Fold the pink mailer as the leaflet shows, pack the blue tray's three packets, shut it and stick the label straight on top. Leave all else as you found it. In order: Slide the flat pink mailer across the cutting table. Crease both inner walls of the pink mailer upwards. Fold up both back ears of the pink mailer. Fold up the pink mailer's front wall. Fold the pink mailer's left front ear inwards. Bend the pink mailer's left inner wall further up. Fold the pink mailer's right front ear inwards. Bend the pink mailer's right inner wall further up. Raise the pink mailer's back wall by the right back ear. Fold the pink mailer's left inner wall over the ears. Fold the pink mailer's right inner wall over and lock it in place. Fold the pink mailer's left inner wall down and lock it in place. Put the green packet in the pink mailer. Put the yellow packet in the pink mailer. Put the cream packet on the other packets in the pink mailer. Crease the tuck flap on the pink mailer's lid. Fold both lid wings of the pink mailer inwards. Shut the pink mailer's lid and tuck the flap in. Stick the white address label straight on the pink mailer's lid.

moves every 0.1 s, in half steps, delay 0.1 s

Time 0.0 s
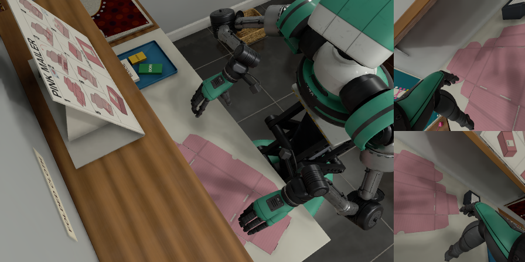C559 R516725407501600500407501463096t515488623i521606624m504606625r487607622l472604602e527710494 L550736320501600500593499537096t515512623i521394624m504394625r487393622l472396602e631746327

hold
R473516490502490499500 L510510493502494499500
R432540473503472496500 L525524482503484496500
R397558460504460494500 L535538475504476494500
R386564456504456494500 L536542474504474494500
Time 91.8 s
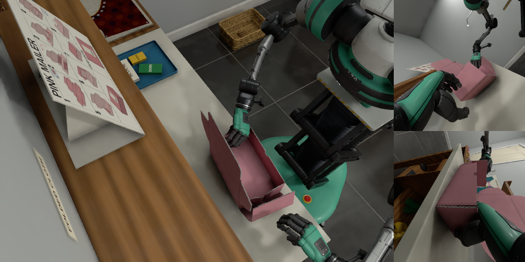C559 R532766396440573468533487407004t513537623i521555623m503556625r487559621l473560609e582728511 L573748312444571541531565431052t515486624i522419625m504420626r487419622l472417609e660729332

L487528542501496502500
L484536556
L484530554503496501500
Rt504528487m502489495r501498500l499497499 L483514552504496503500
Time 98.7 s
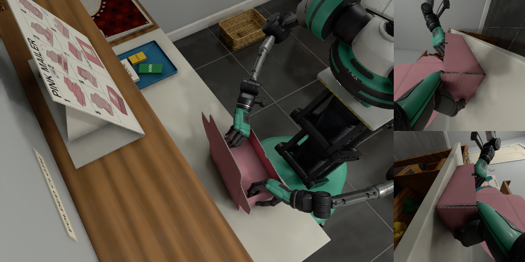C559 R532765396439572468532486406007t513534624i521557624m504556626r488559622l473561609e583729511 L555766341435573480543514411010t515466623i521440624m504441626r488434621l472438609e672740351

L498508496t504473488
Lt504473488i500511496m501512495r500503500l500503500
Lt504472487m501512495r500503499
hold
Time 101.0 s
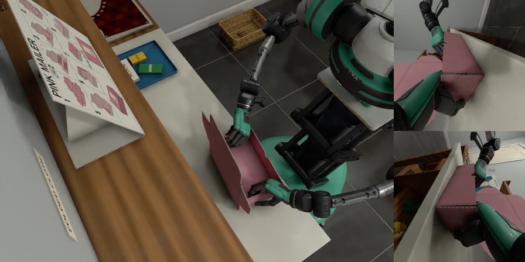C559 R532765396439572468532486406007t513534624i521557624m504556625r487559622l473561609e583729511 L555766341435573479544513411006t513465623i521444624m504444626r487440621l472439610e672740351

Rr500498499 Li500499500
Ll500502500
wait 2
R493510499497494504500t501514496i500498500m501494497 L497522495t503488497i500502499m501506498l500503499
R488510499497492504500t501515495i500498499 L497516495t503487496m501506497
R483510492496488506500t501516495i500497499m500494497 L499510494499500507500t503486496i500504499m501508497
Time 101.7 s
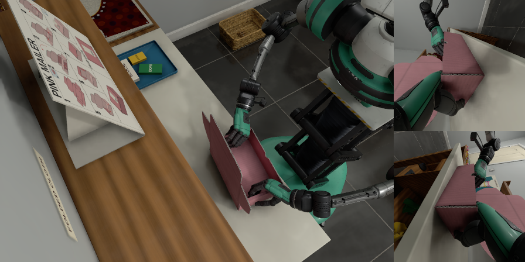C559 R532765396439572467533486407006t513534624i521556624m504556625r487559622l473561609e583729511 L555766341436574479543513411006t513465623i521444624m504444626r487440621l472439610e672740351

R477510489495486504500 L502508495499494507500
R475508485495484504500i500499500 L505508496499490507500
R474508488495482504500 L507506497501488506500t503485495i500502499
R476506487495482504500m501493497 L508506498501488506500
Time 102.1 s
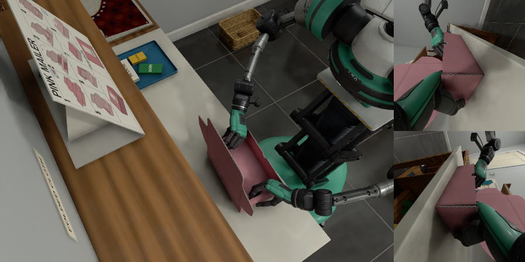C559 R529765393441572463540486409006t513535624i521555623m504556625r487559622l473561609e576725510 L555766340436573475549512414005t514465624i521445624m504444626r487441621l472440609e673741352

R477506489495484504500 L508506498501488506500
R483506492495488504500 L505506497501492506500
hold
hold
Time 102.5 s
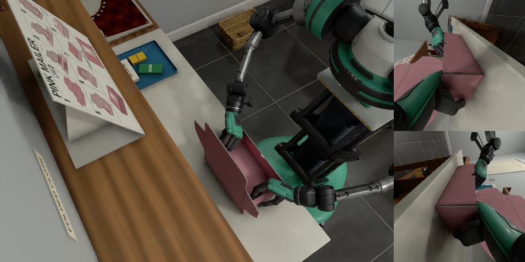C559 R526765391444572459547486413005t513535624i521555623m505556626r487559622l473561609e569721509 L557766340438573470556513418005t514465623i521445624m504444627r487440621l472439609e676742356

hold
R496502502494496501500t500507498i500499500m500496498r500499500l500499500 L501502497503502505500t501493498i500501500m500504498l500501500
R496498502493496499500t500499500i500499500m500499500r500499500l500499500 L501498497504504505500t500501500i500501500m500501500r500501500l500501500
R496494502492496497500i500501500m500501500r500501500l500501500 L501494497507504506500i500499500m500499500r500499500l500499500
R498492501492496497500t500499500i500502500m500501500r500502500l500502500 L501490497507502506500t500501500i500498500m500498500r500498500l500499500
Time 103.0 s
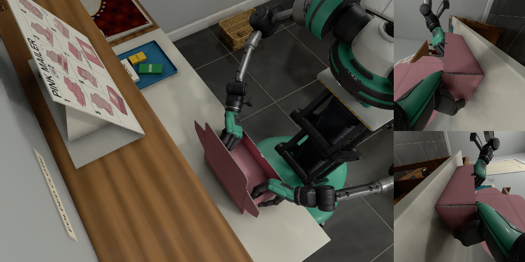C559 R526765391445572458547485413007t513534624i521555624m505557626r487560622l473562610e568720509 L557766340438573471555514418007t514466624i521445624m504443627r487440621l473438610e676742356

R500488500492498497500t500498500i500503500m500502500r500502500l500502500 L503488496507502506500t500502500i500497500m500498499r500497500l499498500
R502488499491498495500t500497500i500503500m500502499r500503499l499502500 L502488499507502506500t500503500i500497500m500498499r500497500l499498500
R504486498493500494500t501491500i500510501m500508498r500509499l499506500 L502488499506502504500t501509500i500490501m500492498r500492500l498492499
R503484501495500494500t501487501i500516502m500513499r501510499l498514499 L501484502507502501500t501514501i500484502m500484499r500487500l498487499
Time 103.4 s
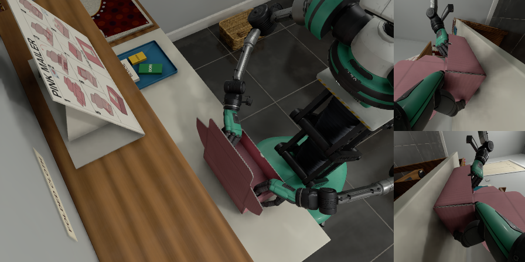C559 R526763391447572454547480414012t513532624i521558624m505560626r487563622l473565610e567718510 L557764340436572475554520418012t513468624i521442624m504440626r487437621l473435610e677742355

R505458502502498490500t501483500i500520501m500518500r500515500l500517499 L504458503508502494500t501515500i500483501m500487499r500486500l500485499e489496490
R506428504507496488500t501482501i500520501m500516501r500516500l500518499 L506428504507504488500t501509500i500490500m500489500r500492500l501491500e479492474
R509410505511494486500t501487500m500515500r500514500l501509500 L508410503508504483500e470488464
R505414511512496483500i500506500 L514414498508502481500i500499500
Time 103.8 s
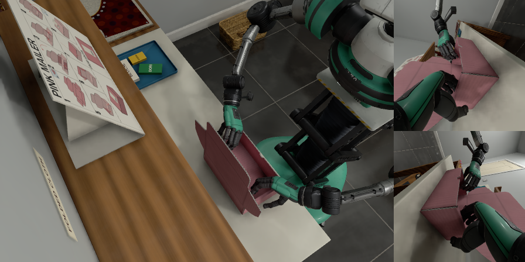C559 R527755392452575454547477415050t514514625i521580626m505578625r487579621l472584609e565715512 L557756340438575480553522418044t515483624i521424625m504425625r487422621l472420609e675741353

R477434540512506479500 L545436470513496481500i500499500
R446460572512516474500l500501500 L583460437517488481500
R428476591511522473500l500501500 L606476419521484479500
R425478595512522474500 L609476413521484479500e554480479
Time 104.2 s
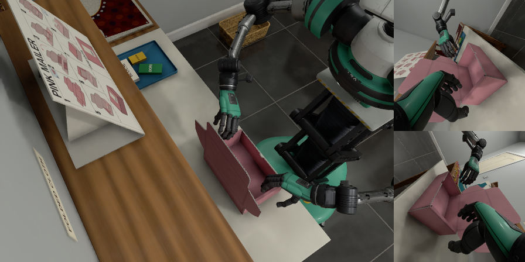C559 R523742399462584462541478411065t515507624i521586626m505587625r488587621l473587609e561706515 L566742335448584485558522421047t515484624i521422625m504422625r487422621l472419609e675737345

R423478594512522474500l500501500 L608478414519484480500
R421478595512522474500 L607478412518482478500
R423478594514524473500 L607480412520482477500
R425478593514524473500 L608478411520482477500
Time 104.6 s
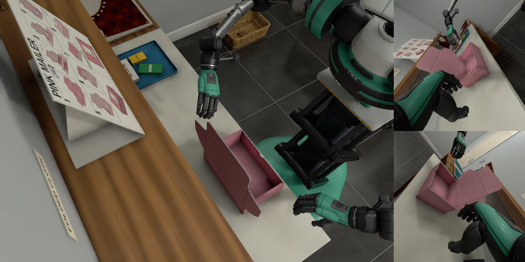C559 R508738419474593474523480405065t515507624i521586626m505587625r488587621l473589609e561697521 L588737318462592492570523432047t515484624i521422625m504422625r487422621l472419609e686733341

R425478593514522473500 L608478411520482477500
R423478594512522474500 L608478411518482478500
R423478594512522474500 L608478411519484480500
R427482590512522474500 L600480417519484480500e538448464
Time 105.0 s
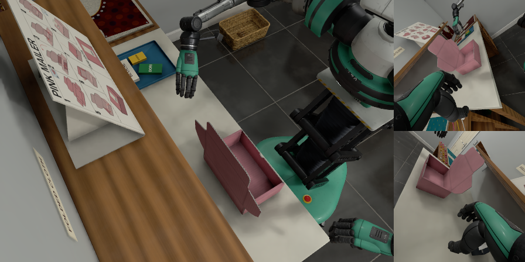C559 R493733438488598485504486401065t515507624i521586626m505587625r488587621l473589609e559694521 L611733301476597501581521444047t515484624i521422625m504422625r487422621l472419609e693726335

R452488558510514484500 L567486446513490485500e531456472
R482496522 Le518476487
hold
L500502500
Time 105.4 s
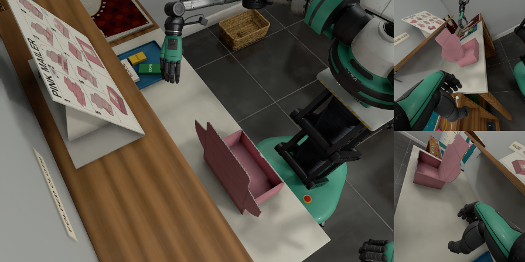C559 R484731451499600492493492401065t515507624i521586626m505587625r488587621l473589609e556694517 L625729290485598509586518452047t515484624i521422625m504422625r487422621l472419609e698719330

R500502500500500500500
hold
R500500500
B500497500
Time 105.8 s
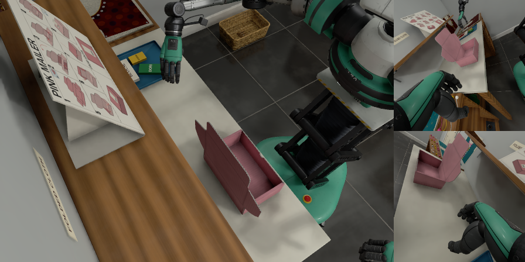C559 R484731451499600492493492401065t515507624i521586626m505587625r488587621l473589609e556694517 L625730290485598509586517452047t515484624i521422625m504422625r487422621l472419609e698719330

B501488500
B501474500
B502461500
B502451501
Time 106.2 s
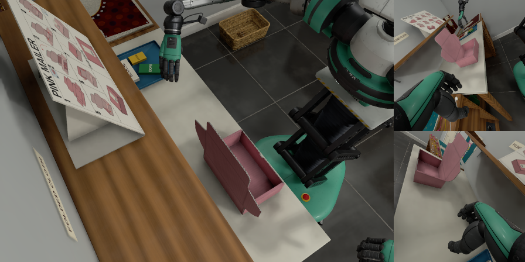C559 R482730453499600492493492401065t515507624i521586626m505587625r488587621l473589609e553694521 L623730292485598509586518452047t515484624i521422625m504422625r487422621l472419609e696719334

B503445501
B502443501
B502446500
B502453500
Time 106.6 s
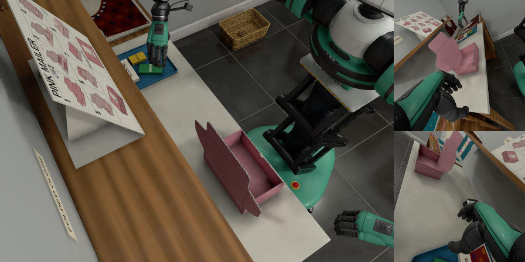C559 R469731472499600492493492401065t515507624i521586626m505587625r488587621l473589609e541694538 L610730311485599508586517452047t515484624i521422625m504422625r487422621l472419609e684719352

B502464500
B501477500
hold
hold
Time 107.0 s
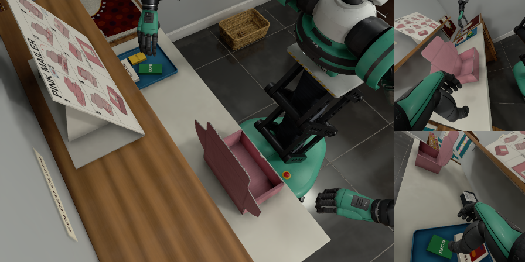C559 R460731486500600491493491401065t515507624i521586626m505587625r488587621l473589609e532694551 L601729325485599508586517452047t515484624i521422625m504422625r487422621l472419609e675719365

hold
hold
hold
hold
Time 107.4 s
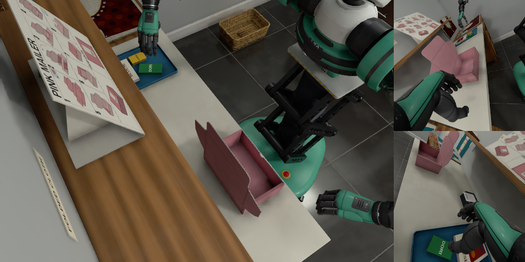C559 R461731484499600492493492401065t515507624i521586626m505587625r488587621l473589609e532694551 L602730324485598509586517452047t515484624i521422625m504422625r487422621l472419609e675719365

hold
hold
hold
hold
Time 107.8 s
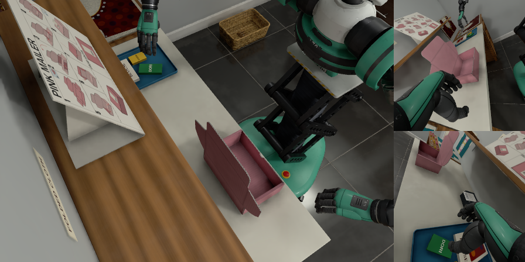C559 R460731485499600492493492401065t515507624i521586626m505587625r488587621l473589609e532694551 L602730324485599509586517452047t515484624i521422625m504422625r487422621l472419609e675719365

hold
hold
R500498500e498504501 L500498500e499504498
Re497508504 Le497510495
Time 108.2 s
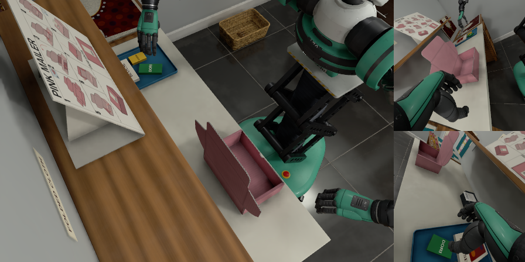C559 R460731485499600492493492401065t515507624i521586626m505587625r488587621l473589609e532694551 L602730324485599509586517452047t515484624i521422625m504422625r487422621l472419609e675719365

R500496500e497514504 L500498500e498516492
R500496500e495518504 L500496500e498520490
Re495522504 Le497524488
Re494526505 Le493530486
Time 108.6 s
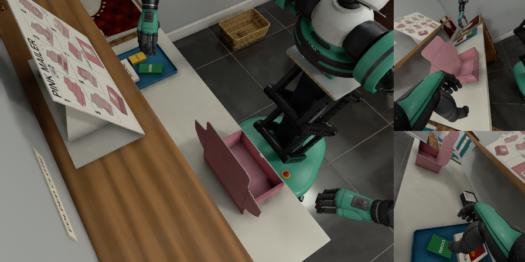C559 R460731485499600492493492401065t515507624i521586626m505587625r488587621l473589609e532696552 L602730324485599508586517452047t515484624i521422625m504422625r487422621l472419609e675721363

Re493530503 Le494532483
Re493532503 Le494532483
Re492532502 L502498499e494532483
R501496502e490532502 Le491532482
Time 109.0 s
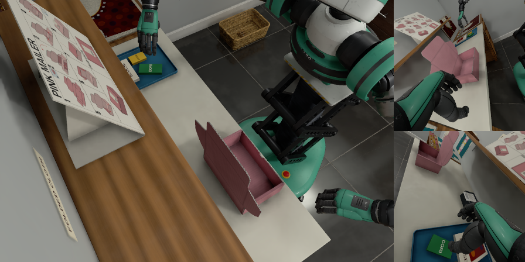C559 R460731485499600492493492401065t515507624i521586626m505587625r488587621l473589609e530702552 L602729324485599508586517452047t515484624i521422625m504422625r487422621l472419609e674728360

R503498501e489534501 Le491532480
Re489534501 L501500502e491530482
R500498500e490532498 Le491526482
R500500500e490528498 Le492524484
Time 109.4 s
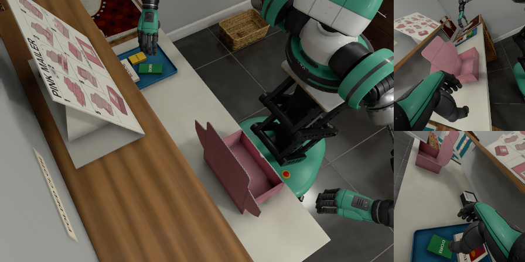C559 R460731485499600492493492401065t515507624i521586626m505587625r488587621l473589609e528708552 L602729324485598509586517452047t515484624i521422625m504422625r487422621l472419609e672734357

Re492524497 L500500500e493520486
Re492520497 Le495516489
R500500500 L500502500
Re497510499 Le498506496
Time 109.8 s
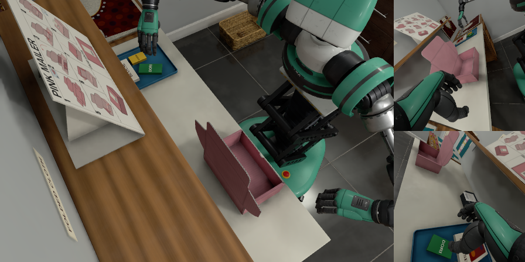C559 R460731485499600492493492401065t515507624i521586626m505587625r488587621l473589609e526713552 L602729324485598509586517452047t515484624i521422625m504422625r487422621l472419609e670738354

hold
hold
hold
hold
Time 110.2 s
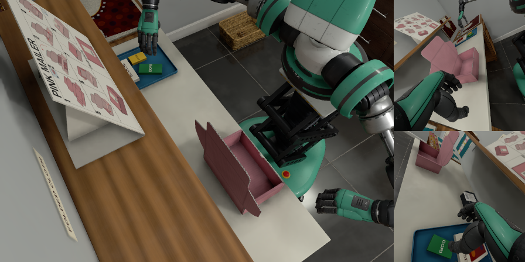C559 R460731485499600492493492401065t515507624i521586626m505587625r488587621l473589609e526715552 L602730324485598509586517452047t515484624i521422625m504422625r487422621l472419609e670739353

R479536508507494492500
R461570512514488487500
R461596507514488487500
R478594504508492494500
